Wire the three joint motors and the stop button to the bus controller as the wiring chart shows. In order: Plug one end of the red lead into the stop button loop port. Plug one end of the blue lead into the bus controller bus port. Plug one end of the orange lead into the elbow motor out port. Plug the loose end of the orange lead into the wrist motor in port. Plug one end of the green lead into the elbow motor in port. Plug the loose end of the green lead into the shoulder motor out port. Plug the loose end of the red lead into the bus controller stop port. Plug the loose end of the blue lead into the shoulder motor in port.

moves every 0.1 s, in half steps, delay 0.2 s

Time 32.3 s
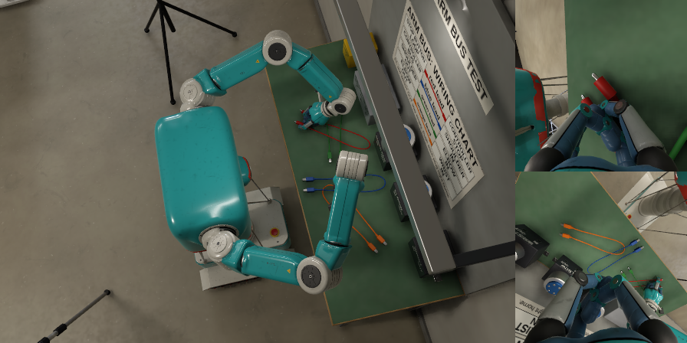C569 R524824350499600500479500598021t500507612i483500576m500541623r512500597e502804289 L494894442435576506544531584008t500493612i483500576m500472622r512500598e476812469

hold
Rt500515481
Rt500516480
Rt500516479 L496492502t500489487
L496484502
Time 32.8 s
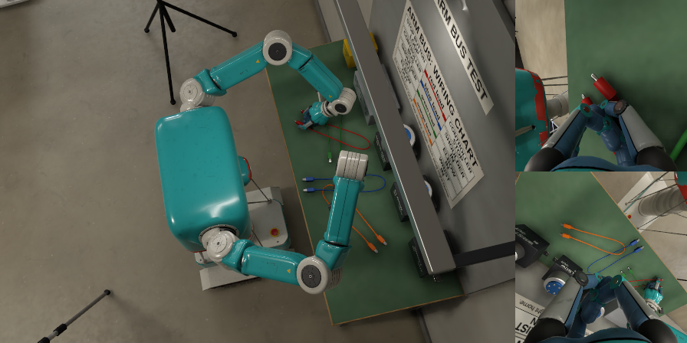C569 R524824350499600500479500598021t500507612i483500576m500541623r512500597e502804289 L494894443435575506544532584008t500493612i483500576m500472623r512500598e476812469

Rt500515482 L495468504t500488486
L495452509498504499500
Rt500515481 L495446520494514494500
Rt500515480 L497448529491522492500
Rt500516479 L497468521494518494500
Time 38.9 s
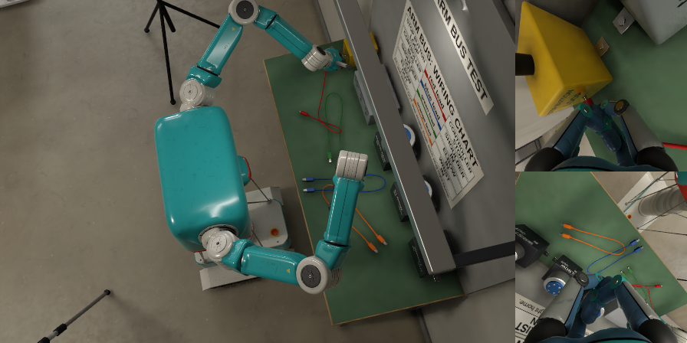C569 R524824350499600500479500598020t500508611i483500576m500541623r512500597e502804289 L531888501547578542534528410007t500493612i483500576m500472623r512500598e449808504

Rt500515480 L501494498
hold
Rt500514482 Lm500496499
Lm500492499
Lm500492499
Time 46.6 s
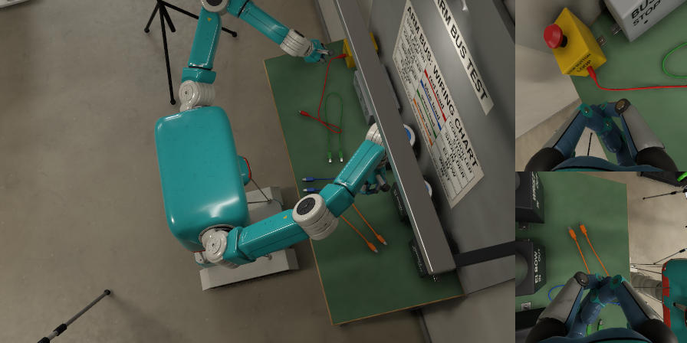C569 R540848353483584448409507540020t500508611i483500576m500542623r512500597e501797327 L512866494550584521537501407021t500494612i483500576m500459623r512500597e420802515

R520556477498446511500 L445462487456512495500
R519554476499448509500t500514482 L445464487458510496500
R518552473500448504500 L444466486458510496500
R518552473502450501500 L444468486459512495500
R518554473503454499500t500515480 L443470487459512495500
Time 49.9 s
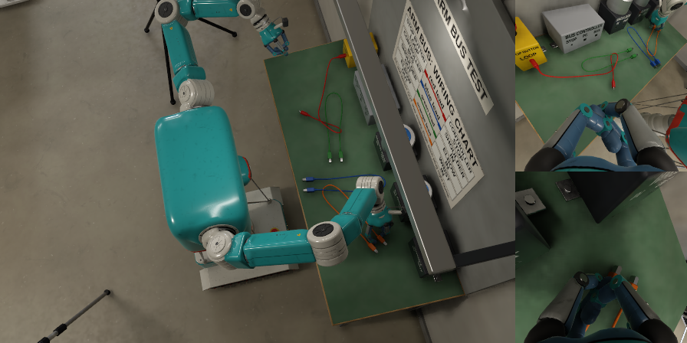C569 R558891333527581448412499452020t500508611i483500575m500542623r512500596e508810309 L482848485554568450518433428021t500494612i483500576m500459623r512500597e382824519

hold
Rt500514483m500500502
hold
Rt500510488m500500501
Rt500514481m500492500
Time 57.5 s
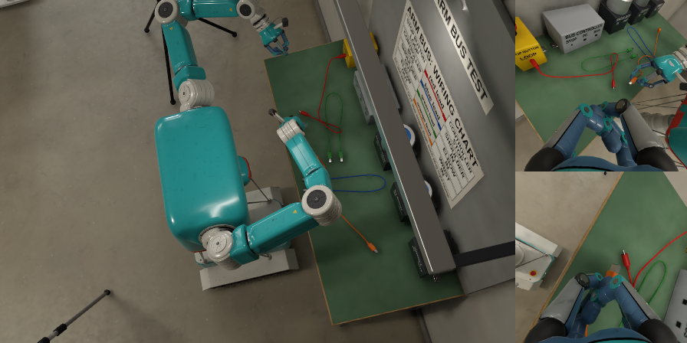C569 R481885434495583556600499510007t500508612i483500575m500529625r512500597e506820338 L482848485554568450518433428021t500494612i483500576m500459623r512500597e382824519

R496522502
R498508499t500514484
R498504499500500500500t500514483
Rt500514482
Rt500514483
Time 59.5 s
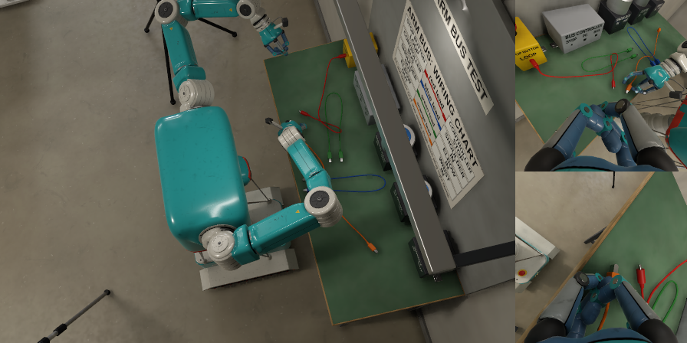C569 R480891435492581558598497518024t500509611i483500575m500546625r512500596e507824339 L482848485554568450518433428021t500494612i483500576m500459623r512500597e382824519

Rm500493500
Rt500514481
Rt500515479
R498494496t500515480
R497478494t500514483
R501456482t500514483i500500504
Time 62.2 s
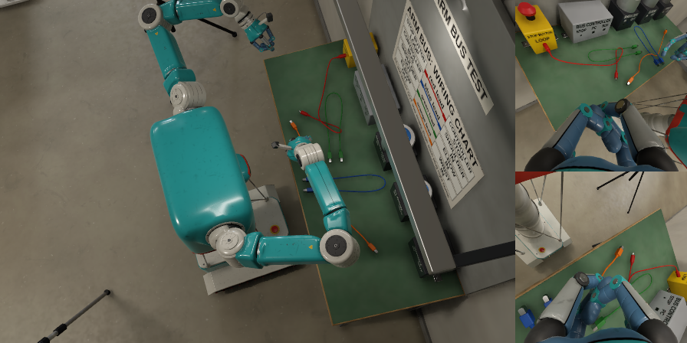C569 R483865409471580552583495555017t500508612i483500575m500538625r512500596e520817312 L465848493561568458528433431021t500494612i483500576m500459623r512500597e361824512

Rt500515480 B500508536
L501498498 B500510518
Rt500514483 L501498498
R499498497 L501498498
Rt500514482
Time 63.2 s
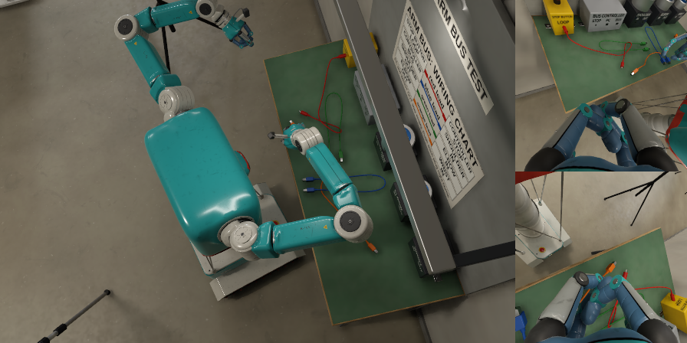C569 R480865416465580548577495564016t500509611i483500575m500538625r512500596e527817324 L452848498565568466536433435021t500494612i483500576m500459623r512500597e347824505

Rt500514483
Rt500514482 B500500500
R497492489t500514481
R494486475502498504500t500515480
R498480452508496514500
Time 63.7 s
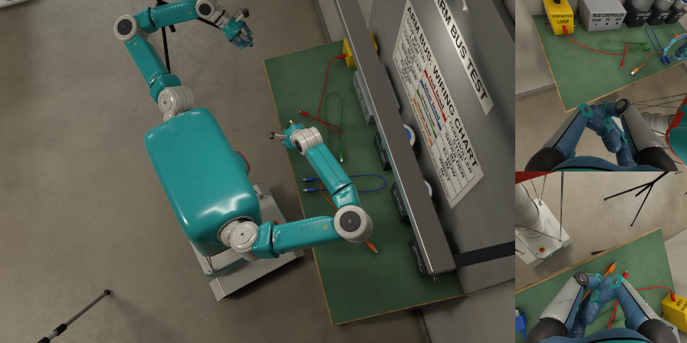C569 R479864415465580548576495564017t500508612i483500575m500538625r512500596e526816323 L451848497565568466536433435021t500494612i483500576m500459623r512500597e346824505

R503474428514492524500t500514483 L503498499
R515478402520488530500
R532492389522484534500t500514482
R553512390519480523500t500514481e467570362
R567530398515478506500t500515480e460546393 L500498500
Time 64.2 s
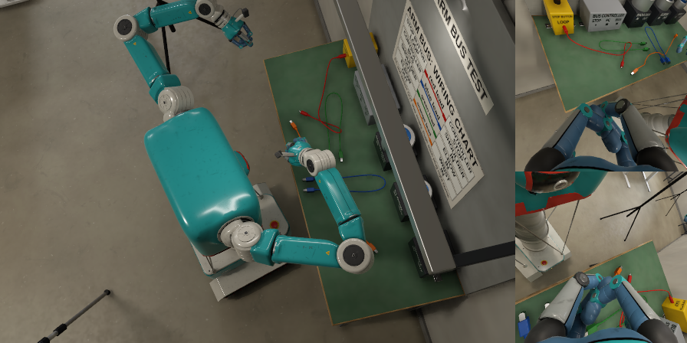C569 R482859395445563554571501570017t500508612i483500575m500538625r512500596e526830295 L451848498565568466536433435021t500494612i483500576m500459623r512500597e346824505

R572542408505476484500t500515479e465520426
R573552418496474467500e477500456
R567558433488476461500t500514483
R554560448485480461500t500514483
R531548467490488473500t500514482
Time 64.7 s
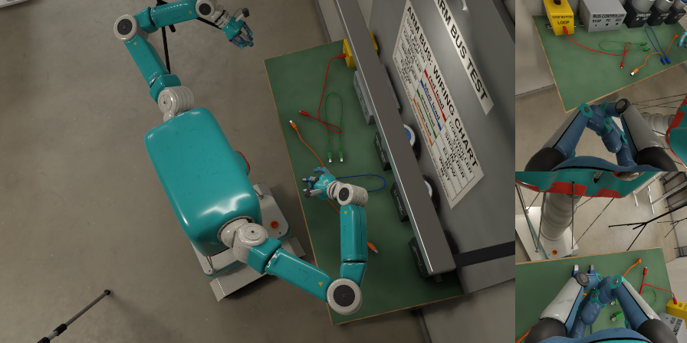C569 R501872371444571544554490584016t500509611i483500575m500538625r512500596e518835276 L452848498565568466536433435021t500494612i483500576m500459623r512500597e346824505

R509534484495494485500t500514481
R499518495t500515480
hold
Rt500514483
hold
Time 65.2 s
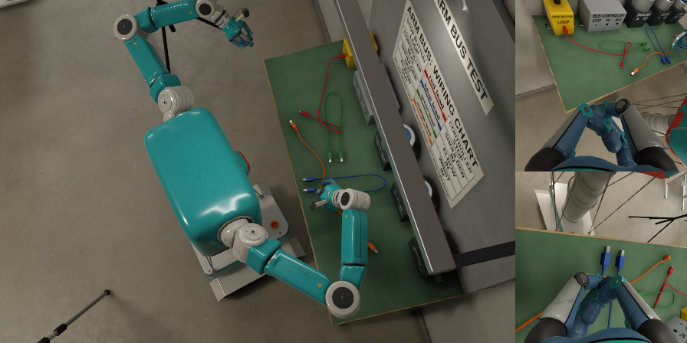C569 R505880367452579537547488587016t500509611i483500575m500538625r512500596e517835275 L452848498565568466536433435021t500494612i483500576m500459623r512500597e347824505

R497498501t500514482
R487506506500498500500t500514481
R472516512500494500500t500515480 L497498501
R467522513498494499500t500515479
R468524511498494499500 L498498499
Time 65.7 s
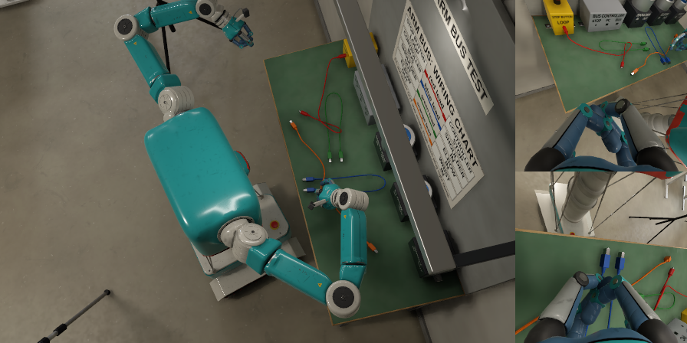C569 R503882367452579537546488588017t500508612i483500575m500538625r512500596e518836276 L452848498565568466536433435021t500494612i483500576m500459623r512500597e347824505

R480516507t500514483
R492506502
Rt500514482
Rt500514481
Rt500515480
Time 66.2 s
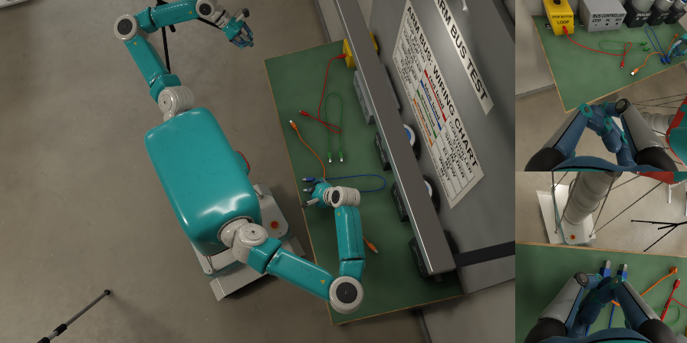C569 R498886369451580535543488589017t500508612i483500575m500538625r512500596e520839279 L452848498565568466536433435021t500494612i483500576m500459623r512500597e347824505

hold
Rt500514483
R500498500
Rt500514482
Rt500514481
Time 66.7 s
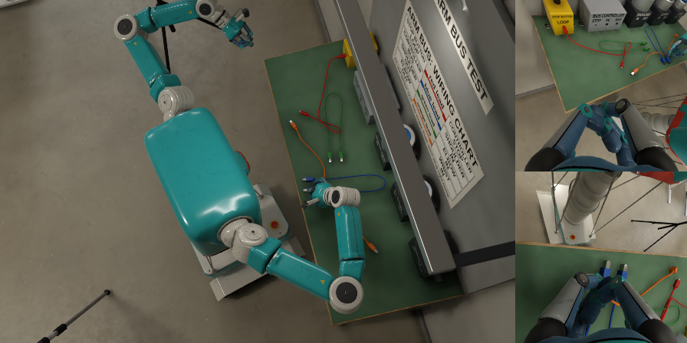C569 R498886369451580535543488589017t500508612i483500575m500538625r512500596e520839279 L452848498565568466536433435021t500494612i483500576m500459623r512500597e347824505

Rt500515480
Rt500515479
R498502499
R494510499t500514483
R491518499502500501500
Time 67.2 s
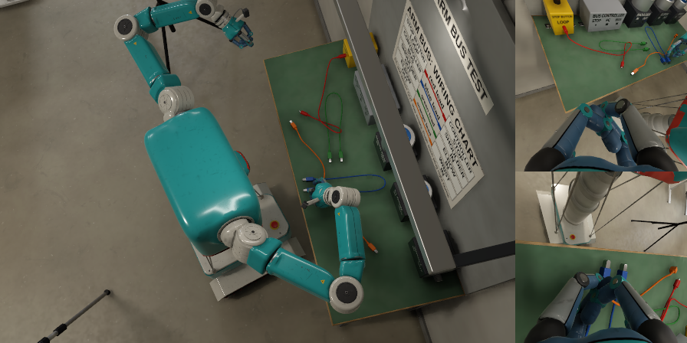C569 R498887369451580535543488589016t500509611i483500575m500538625r512500596e520839279 L452848498565568466536433435021t500494612i483500576m500459623r512500597e347824505

R494524499t500514482
R497520498t500514481
R498510499t500515480
hold
Rt500514483
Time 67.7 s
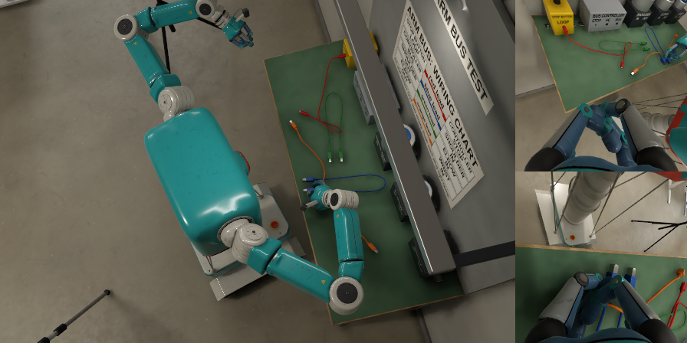C569 R497891369450579535544488589016t500509611i483500575m500538625r512500596e519842278 L452848498565568466536433435021t500494612i483500576m500459623r512500597e347824505

hold
Rt500510488m500501498
Rt500514481m500493498
Rt500515479m500489500
hold
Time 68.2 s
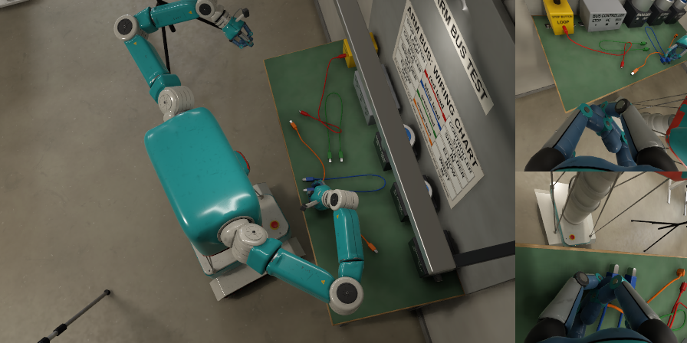C569 R497892369450579535544487589016t500508612i483500575m500537624r512500596e519842278 L452848498565568466536433435021t500494612i483500576m500459623r512500597e347824505

Rm500491500
R497500498t500514482
Rm500493499e501494498
hold
Rt500514481
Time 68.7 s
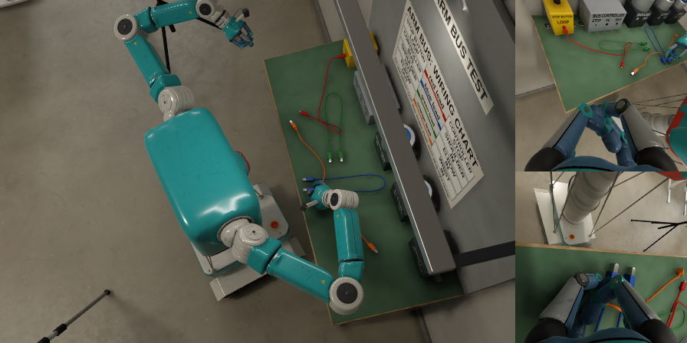C569 R497891370451579536544487589011t500508611i483500575m500533625r512500596e519841278 L452848498565568466536433435021t500494612i483500576m500459623r512500597e347824505

hold
Rt500514483
hold
Rt500514482
R497498498t500514481
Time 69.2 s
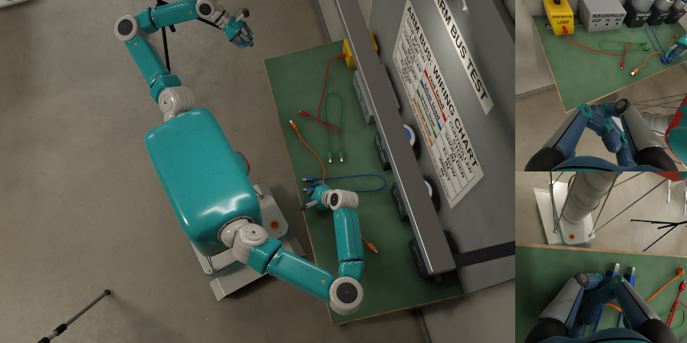C569 R497891370451579536544487589011t500508612i483500575m500533625r512500596e519841278 L452848498565568466536433435021t500494612i483500576m500459623r512500597e347825505

R497490498t500515480
R497476498
R501458503t500514483m500495499
R504444509502504504500
R510434515506510510500t500514482
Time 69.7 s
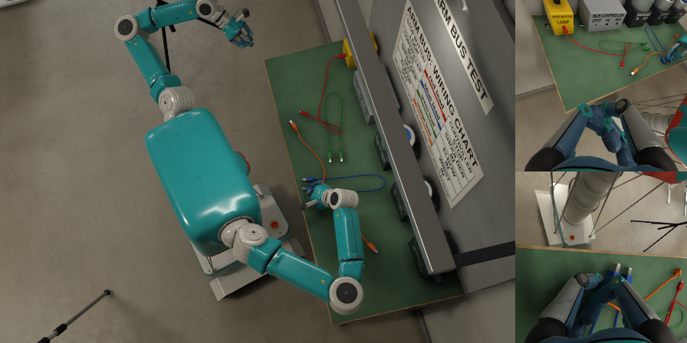C569 R497888369450579535544488589008t500509611i483500575m500530625r512500596e519840278 L452848498565568466536433435021t500494612i483500576m500459623r512500597e347825505

R513440514505512515500t500514481
R508466507502508508500t500514482
R501488503t500513485
hold
hold
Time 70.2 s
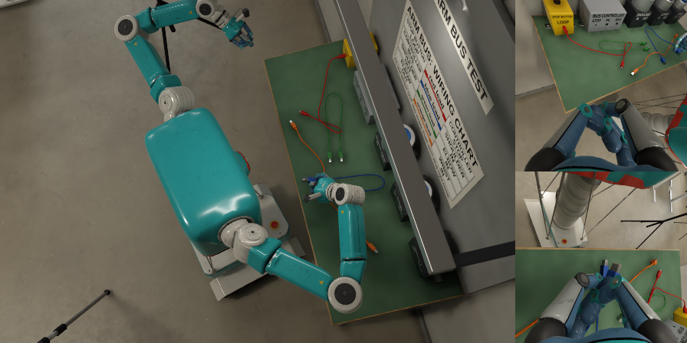C569 R499876372448575541550489586008t500509611i483500575m500530625r512500596e519836278 L452848498565568466536433435021t500494612i483500576m500459623r512500597e347825505

hold
R509474512507516516500
R520448525511534532500t500513483e491492483
R526438531512540539500
R528440535511538541500t500514482
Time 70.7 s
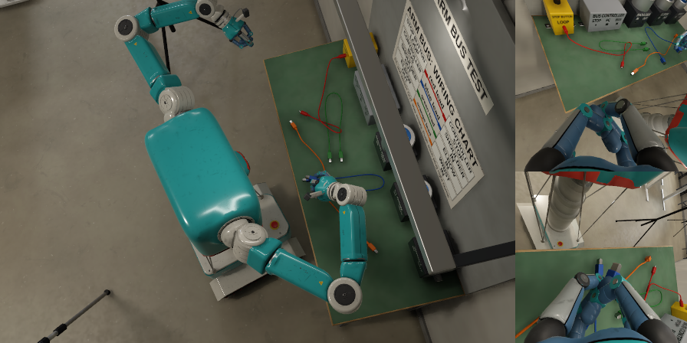C569 R501870375445567550561492578008t500508612i483500575m500530625r512500597e518836277 L452848498565568466536433435021t500494612i483500576m500459623r512500597e347824505

R531444539509538540500
R534446541506538541500t500513485
R535452544505538542500
R537456547505538542500
R538462550503538543500t500513485
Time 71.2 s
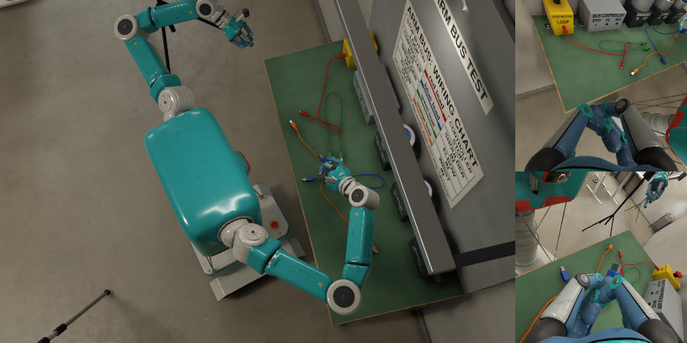C569 R510855387446541574584516552008t500509611i483500575m500530625r512500597e519837277 L452848498565568466536433435021t500494612i483500576m500459623r512500597e347824505

R535466555503538543500
R535476560501536542500t500513484
R534484561500536544500e515498530
R531494562498538543500t500514483
R525504564498538543500
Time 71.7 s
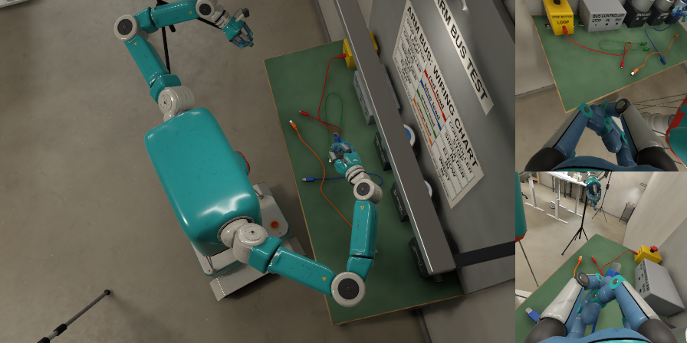C569 R519848401460523589584547526008t500509612i483500575m500530625r512500597e522839282 L452848498565568466536433435021t500494612i483500576m500459623r512500597e347824505

R520516565498536543500t500513485
R515524565496538542500t500512486
R511532560495538541500
R509538556495538541500
R508544553496540539500t500513485
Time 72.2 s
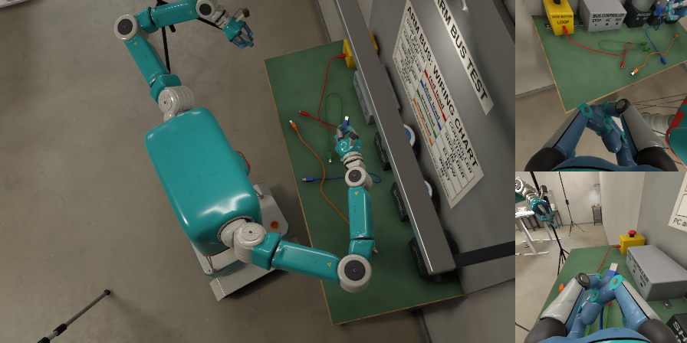C569 R526853420488515598559581495008t500509612i483500575m500531625r512500597e527836296 L452848498565568466536433435021t500494612i483500576m500459623r512500597e347824505

R507548551496540539500t500513484
R508552546494540538500e510506566
R511554544494542538500t500514483
R515556541492544537500
R519556534493542535500t500513485
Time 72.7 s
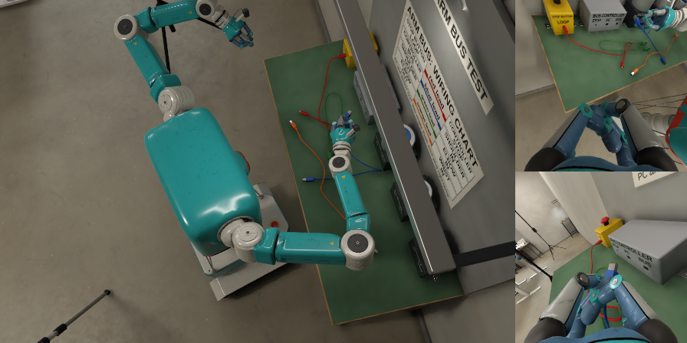C569 R529866433515520597524594477008t500509611i483500575m500530625r512500597e529836309 L452848498565568466536433435021t500494612i483500576m500459623r512500597e347824505

R524550526495536529500t500512486
R529542522496530523500
R524526514496520514500
R517512507498510508500t500513485
R508502502t500513484
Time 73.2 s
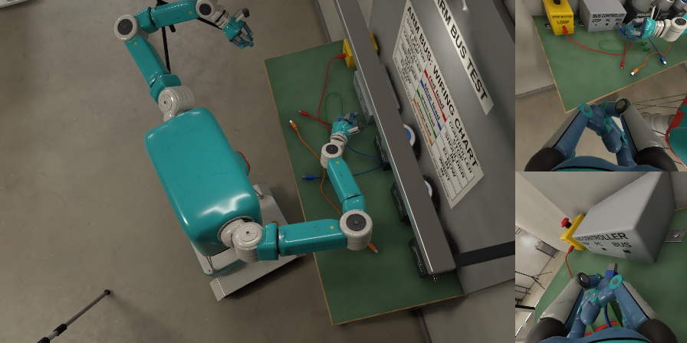C569 R536880441538533587488595470008t500509612i483500575m500531625r512500597e530841325 L452848498565568466536433435021t500494612i483500576m500459623r512500597e347824505

hold
Rt500514483
hold
Rt500513485
Rt500512486
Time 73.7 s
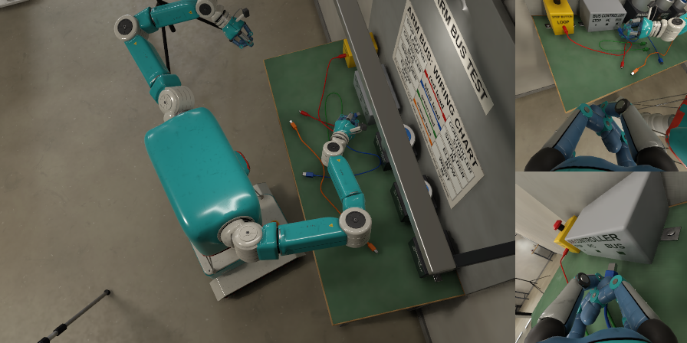C569 R538881441539534585485594469008t500509611i483500575m500531625r512500597e529842327 L452848498565568466536433435021t500494612i483500576m500459623r512500597e347824505

R503494499497506501500
R506492501495516501500
R510492503494522503500t500513485
R511492504494526503500t500513484
R511494502494524503500
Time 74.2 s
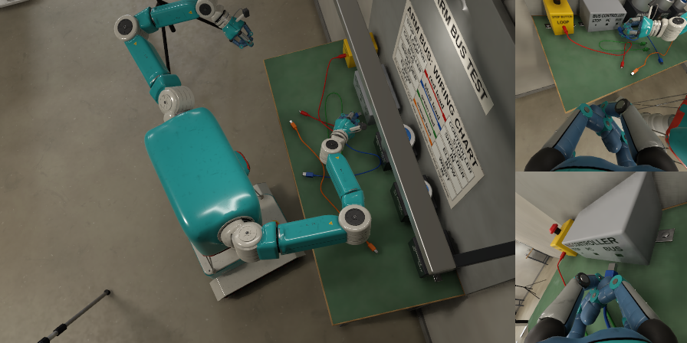C569 R540881442547537580481593468008t500509612i483500575m500530625r512500597e529840331 L452848498565568466536433435021t500494612i483500576m500459623r512500597e347824505

R508494502494520503500t500514483
R504496500496514502500
Rt500513485
R500496500t500512486
hold
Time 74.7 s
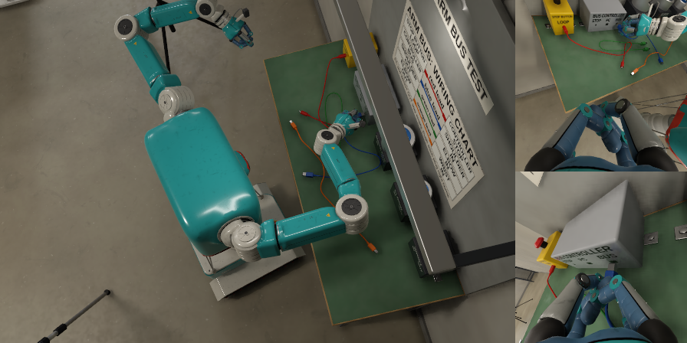C569 R542880442557542570473591468008t500509611i483500575m500531625r512500597e528838336 L452848498565568466536433435021t500494612i483500576m500459623r512500597e347824505

hold
Rt500513485
Rt500513484
hold
Rt500514483
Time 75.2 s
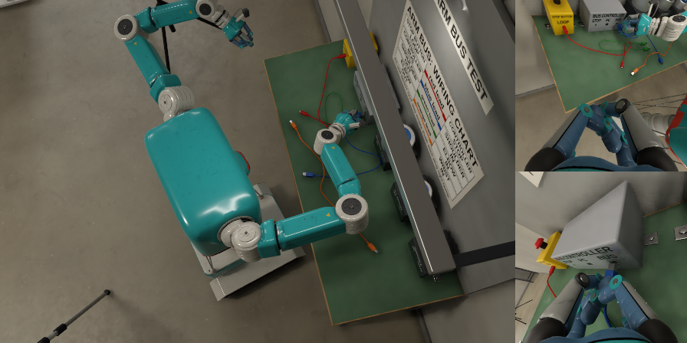C569 R542880442557542570473591468008t500509612i483500575m500530625r512500597e528838336 L452848498565568466536433435021t500494612i483500576m500459623r512500597e347824505

R498498499503502499500
R495500497510504494500t500513485
R495500497511504493500t500512486
R497500498
R503496502
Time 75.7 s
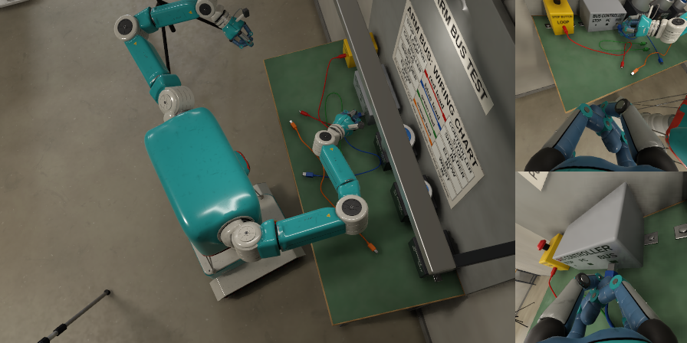C569 R542881442560536571476593473008t500509612i483500575m500531625r512500597e528841336 L452848498565568466536433435021t500494612i483500576m500459623r512500597e347824505

R514496504t500513485
R520496505t500513484
R514498504
Rt500513483
hold
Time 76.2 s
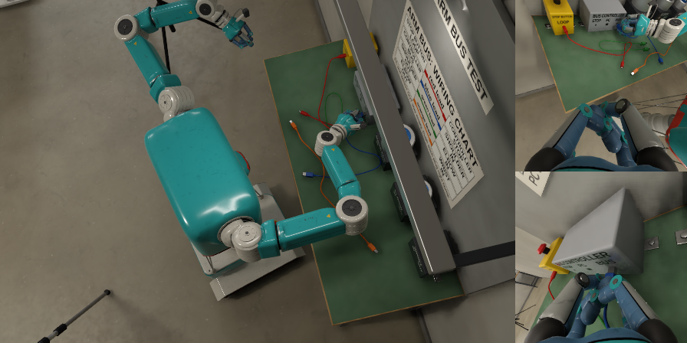C569 R545881443560536571476593474008t500509612i483500575m500530625r512500597e528841336 L452848498565568466536433435021t500494612i483500576m500459623r512500597e347824505

Rt500513485
hold
hold
hold
hold
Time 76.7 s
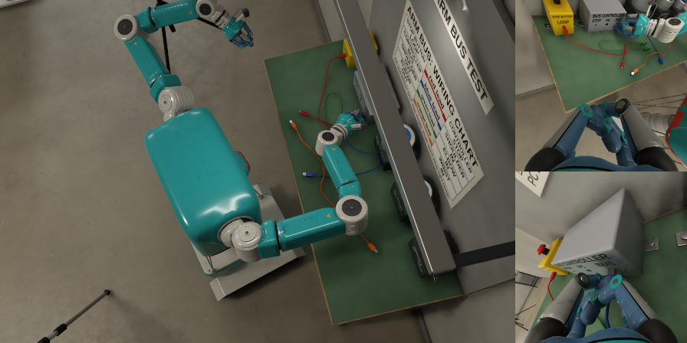C569 R545881443560536571476593473008t500509612i483500575m500531625r512500597e528841337 L452848498565568466536433435021t500494612i483500576m500459623r512500597e347824505

hold
Rt500513483
hold
hold
Rt500513485m500511500
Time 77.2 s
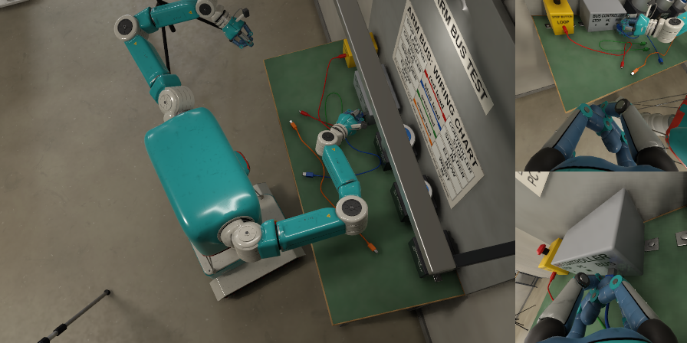C569 R545881443560536571476593473008t500509611i483500575m500531625r512500597e528841336 L452848498565568466536433435021t500494612i483500576m500459623r512500597e347824505

Rm500512500
Rm500512500
hold
Rm500501500
Rt500513484m500498500
